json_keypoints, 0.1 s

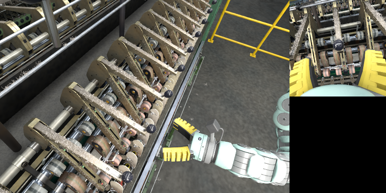R 699 -38 1414, 69 -69 -22, -71 -71 -2, 74. Camera 906 153 1879, -31 -57 -76, -93 35 12
{"arm": {"points": [615.9, 44.2, 1440.2, 732.1, -5.3, 1415.0, 665.8, -71.4, 1413.1]}}

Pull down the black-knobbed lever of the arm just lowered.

{"done": true}
